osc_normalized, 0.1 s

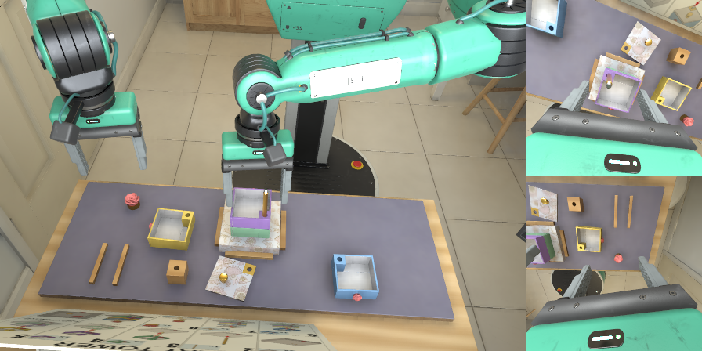R 633 -361 948, 1 0 -100, 24 -97 0, 81. L 617 -129 875, 20 3 -98, 18 -98 1, 85. Base. Camera 1078 -93 1432, -68 -4 -74, -9 100 3

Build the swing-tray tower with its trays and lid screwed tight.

[0.003, 0.062, -0.071, -0.001, -0.006, 0.231, -0.48, 0.028, 0.066, 0.003, -0.010, 0.013, 0.273, -0.54, 0.000, 0.000, 0.000]
